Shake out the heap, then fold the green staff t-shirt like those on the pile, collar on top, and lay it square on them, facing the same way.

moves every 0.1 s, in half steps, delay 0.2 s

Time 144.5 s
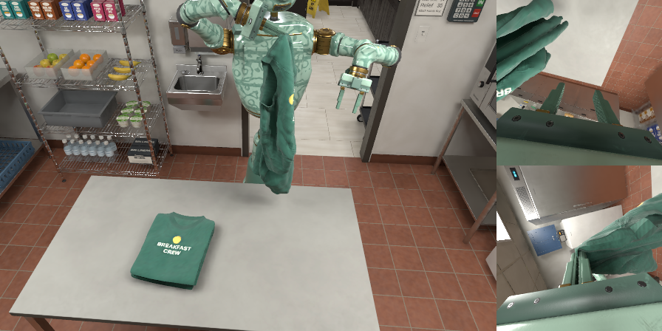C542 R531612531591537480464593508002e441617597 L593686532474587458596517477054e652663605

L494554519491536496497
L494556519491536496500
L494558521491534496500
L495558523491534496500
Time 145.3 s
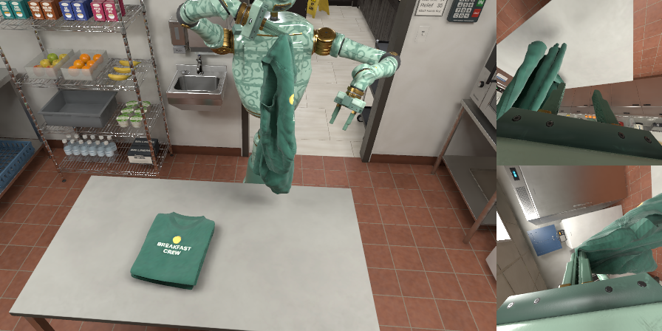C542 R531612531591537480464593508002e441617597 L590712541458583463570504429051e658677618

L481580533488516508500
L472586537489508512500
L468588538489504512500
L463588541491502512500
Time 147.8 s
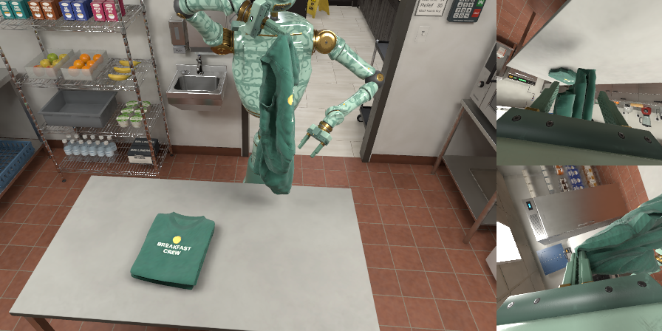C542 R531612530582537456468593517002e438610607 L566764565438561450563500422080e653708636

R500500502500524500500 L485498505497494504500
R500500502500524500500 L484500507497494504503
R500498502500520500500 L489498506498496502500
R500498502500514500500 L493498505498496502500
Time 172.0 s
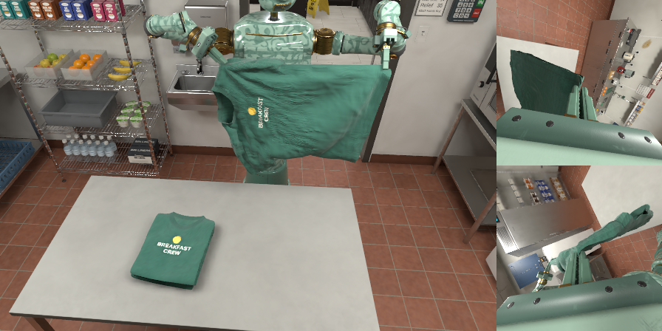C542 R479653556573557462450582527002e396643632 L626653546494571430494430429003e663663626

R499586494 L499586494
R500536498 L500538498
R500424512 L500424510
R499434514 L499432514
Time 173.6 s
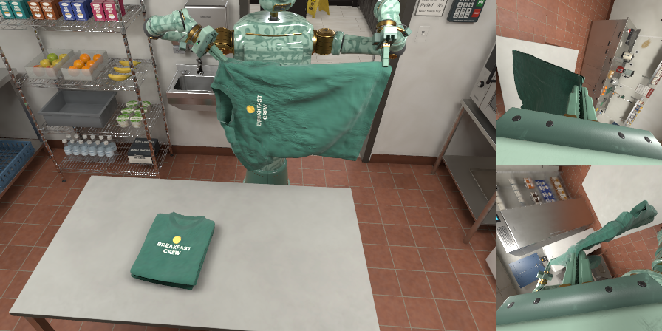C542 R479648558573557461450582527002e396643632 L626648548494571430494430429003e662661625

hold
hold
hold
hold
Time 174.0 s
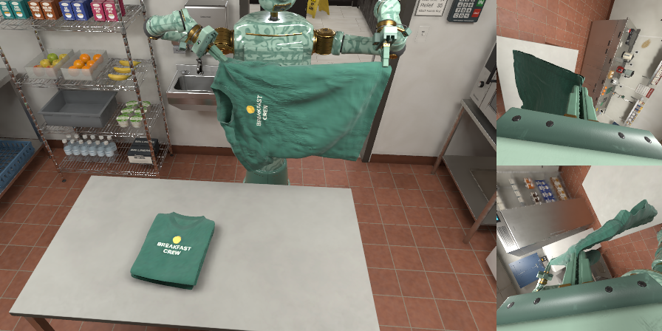C542 R479648558573557461450582527002e396643632 L626648548494571430494430429003e662661625

hold
hold
hold
hold
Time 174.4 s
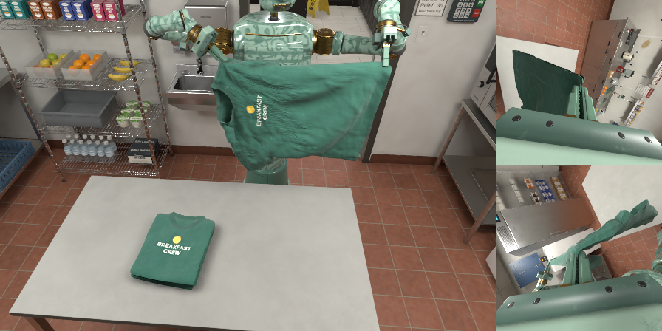C542 R479648558573557461450582527002e396643632 L626648548494571430494430429003e662661625

hold
hold
hold
hold
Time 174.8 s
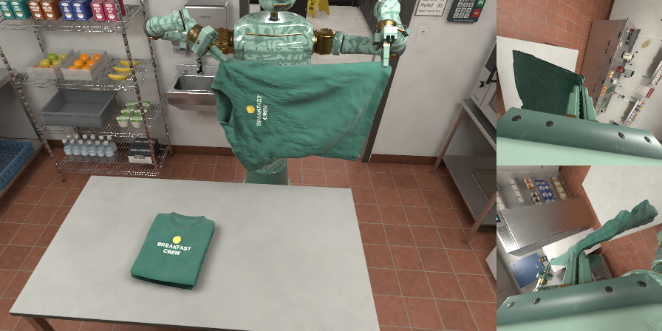C542 R479648558573557461450582527002e396643632 L626648548494571430494430429003e662661625

hold
hold
hold
hold
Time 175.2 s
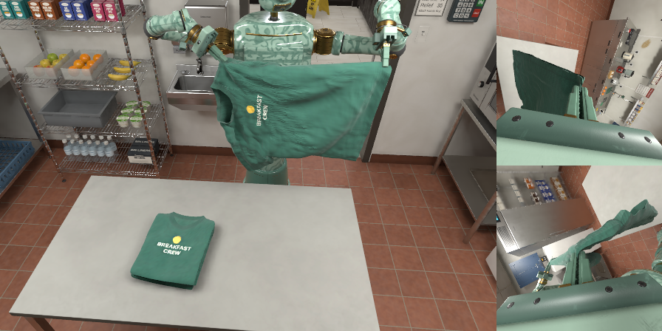C542 R479648558573557461450582527002e396643632 L626648548494571430494430429003e662661625

hold
hold
hold
hold
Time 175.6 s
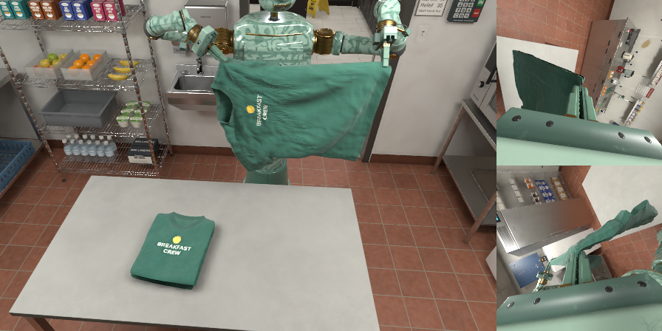C542 R479648558573557461450582527002e396643632 L626648548494571430494430429003e662661625

hold
hold
hold
R500502512501500504500 L500502510500502500500
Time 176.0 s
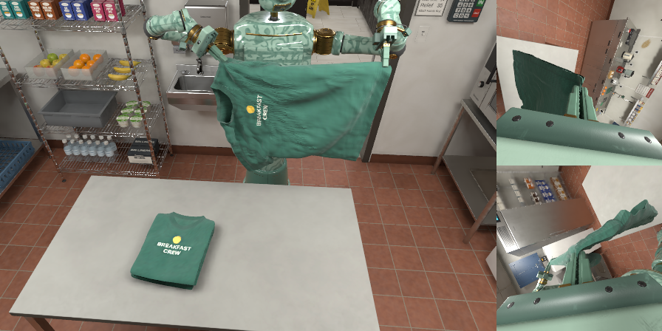C542 R479648558573557461450582527002e396643632 L626648548494571430494430429003e662661625

R501506523504498509500 L501506523502506498500
R502512537505498513500e500490512 L502510537502510498500
R504516548508498518500 L502514547504514499500
R505516552510498519500 L504516552506514499500
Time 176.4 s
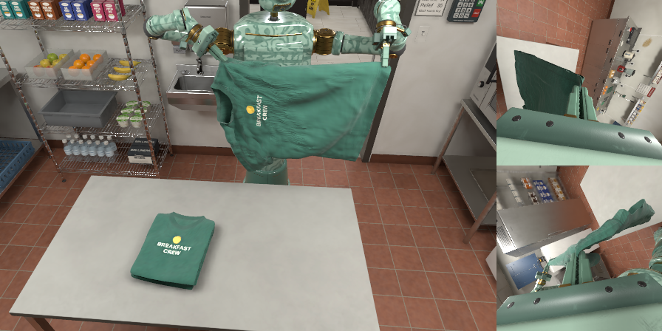C542 R479650561570561463446579528002e396642634 L626649551492572431491430429003e664661629

R504516552510496519500e502496502 L504516552506514499500
R502518549510496520500e500498500 L504516550504514501500
R502518549510496520500e502492500 L504516550504514501500
R504516550510496519500e504486503 L504516552506514499500
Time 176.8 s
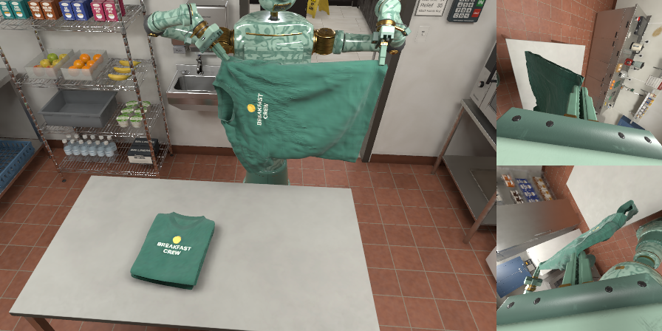C542 R480653572562572468436570532002e396641635 L626653562486574434483433428003e666661642

R504514550510496519500e504488501 L504514550506514499500
R502512541509498516500e502492498 L502512541504512499500
R500510529506498511500e501498496 L502508529504510501500
R499506514 L501504515
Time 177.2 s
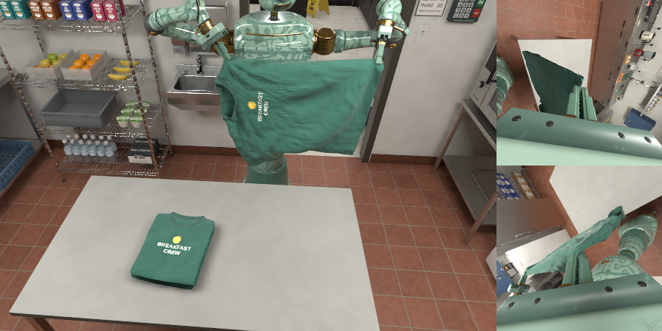C542 R480657582552581475426558535002e397639635 L627656572480576438476435428003e667659655

R499502504
hold
hold
hold
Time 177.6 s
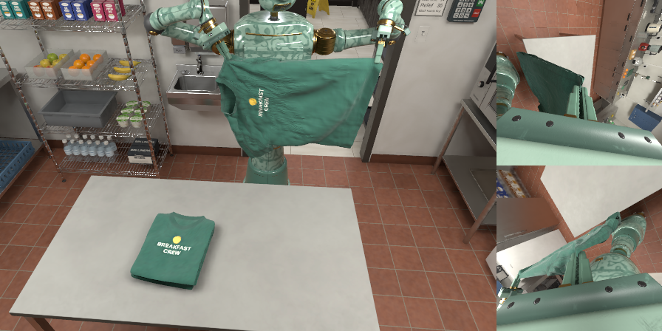C542 R480658585550584477424555535002e397639635 L627657575478577440474436428003e667659658

hold
hold
hold
hold
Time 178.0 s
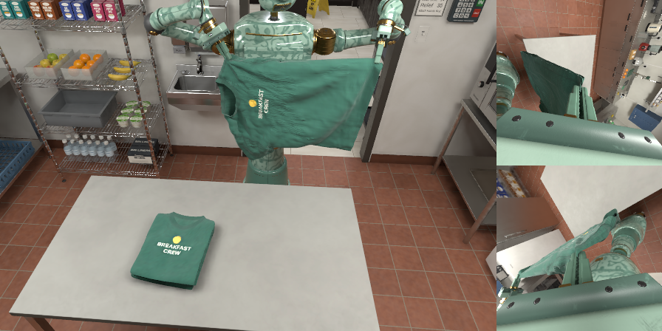C542 R480658585550584477424555535002e397639635 L627657575478577440474436428003e667659658

hold
R500502502 L502502500
R500510502e499516494 L502510500e499506504
R500518500e499530487 L500518502e499514504
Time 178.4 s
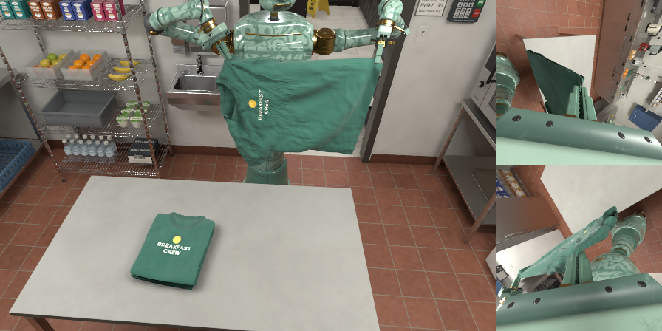C542 R480658585550584477424555535002e397639635 L627657574478577440474436428003e667659658

R500524500e500538488 L500524502e499520504
R500528500e500540490 L500528500e499524504
R500536500e500546490 L500536500e499530504
R498542500e498550489 L500542500e498532508
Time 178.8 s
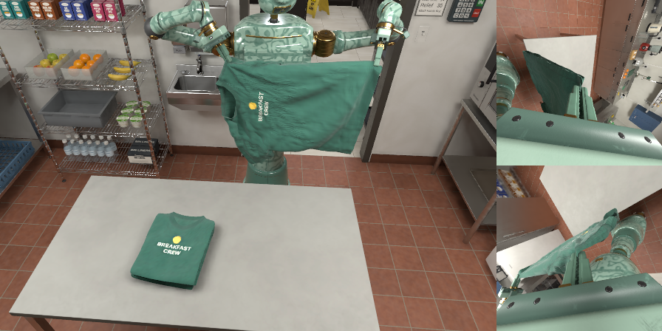C542 R480661585550584477424555535002e396644633 L627660575478577440474436428003e666661659

R498550500e498554491 L502550500e496530518
R500548500e498552491 L500548500e497530516
R500542502e500546492 L500542502e498532508
R500532502e499538494 L500532500e498530502
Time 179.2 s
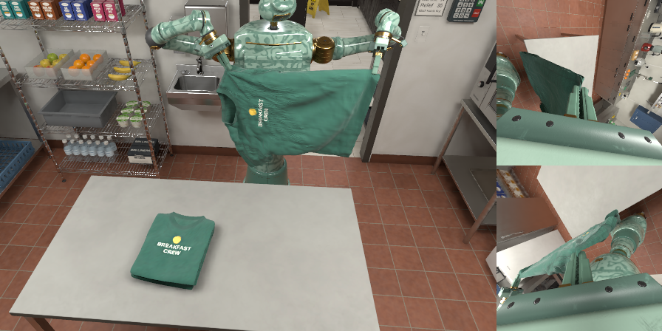C542 R480671584550584477424555535002e396655631 L628670574478577440474436428003e666668661

R500532500e501538494 L500532500e498528502
R500536500e502542492 L502536500e497532504
R498540500e500546492 L502540502e497536505
R498538502e499544494 L500538502e497534504
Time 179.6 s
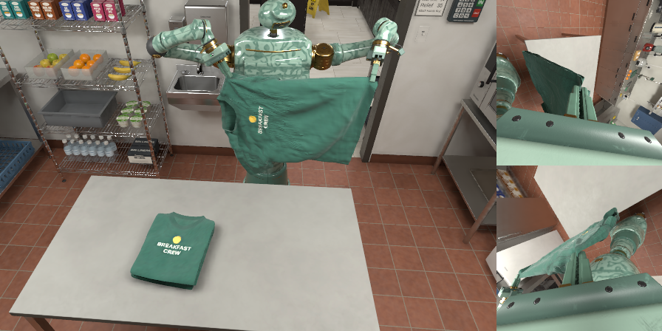C542 R481679585550584477424555535002e396664630 L627678574478577440474436428003e666674663

R500536502e499542494 L500536500e498532502
R500536500e500540492 L500536500e495532503
R500542500502500500500e500546492 L500542500e497532505
R500540500e500546492 L500542500e497532505
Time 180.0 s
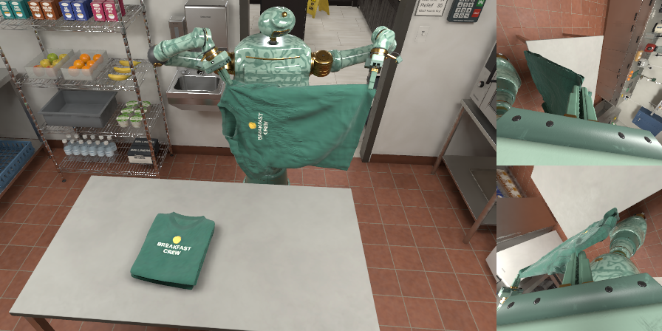C542 R480687585550584477424555535002e396673628 L627686574478577440474436428003e665682664

R498538500e499544494 L500538500e497534504
R498538500e499544494 L500538502e498534502
R500536500e500542492 L500536502e498532502
R500532500e500538492 L500532500e498528502
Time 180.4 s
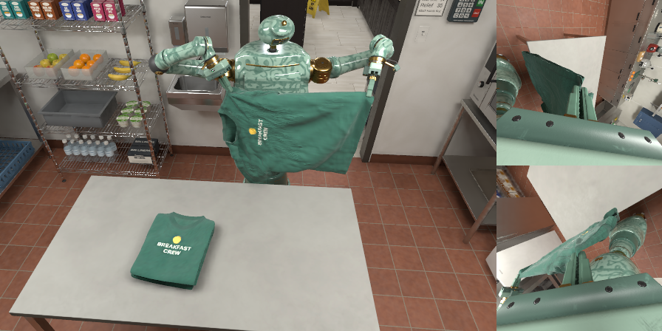C542 R480697584550584477424555536002e395685626 L627696574478577440474436428003e664691665

R500532502e499536494 L502530500e496526501
R500536502e499540494 L502536500e495528503
R500534500e500540492 L500536500500500498500e496530501
R500536500e500542492 L500536500e496532501
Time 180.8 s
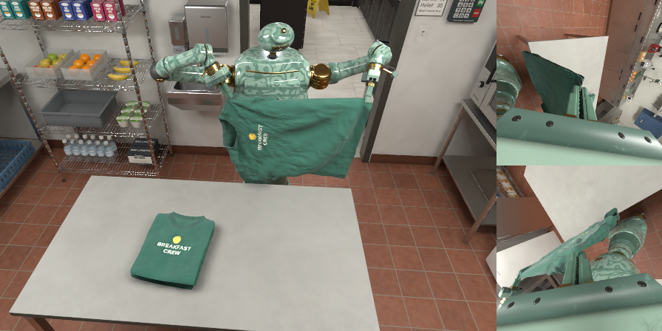C542 R480704584550584477424555536002e395694625 L628703574478577440474436428003e664697666

R500540500e500546492 L500540500e495536503
R500546500e498550489 L500544502e495540505
R498540500e500546490 L500540502e495536503
R498536500e500542490 L500536500e495532503
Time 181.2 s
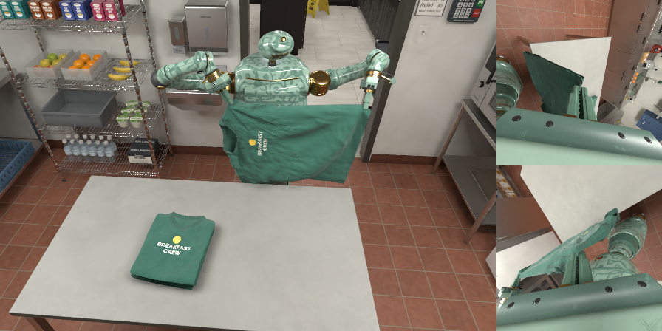C542 R481713584550584477424555536002e395704623 L628712574479577440473436428003e663705667

R500536502e500540490 L500536500e495532503
R500534502e500538490 L500534500e495532503
R500534500e500538490 L502534500e493532503
R500538500e500544490 L502538500e493536503
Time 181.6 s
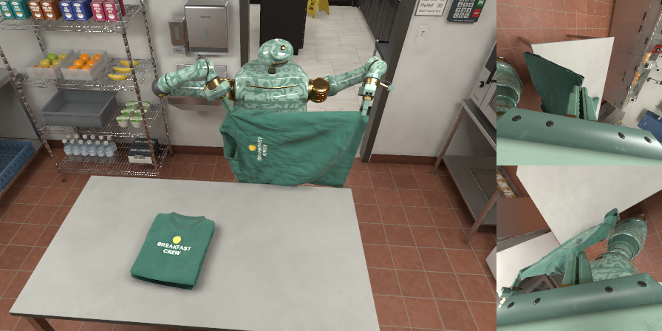C542 R480721584550584477424555535002e395712621 L627720574478577440473436428003e662712667

R500542500e499546487 L500542500e493538503
R500538500e499544487 L500538502e493536503
R500536502e500542488 L500536502e493534503
R500538502e499542487 L500536502e493534503
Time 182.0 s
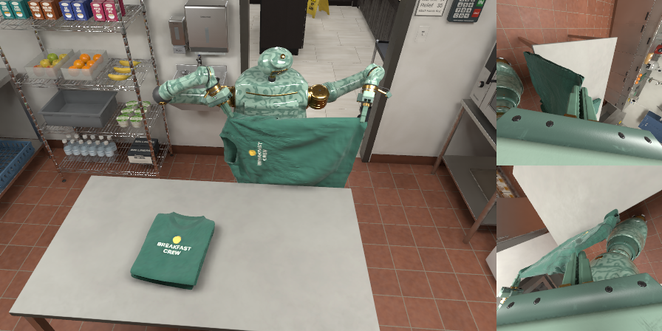C542 R481730584550584477424555536002e395722618 L627729574478577440473436428003e660720668

R498536500e500540490 L500534500e493532503
R498536500e500540490 L500536500e491534502
R500538502e499544485 L500540502e491540502
R500538502e499546484 L500540502e491540502
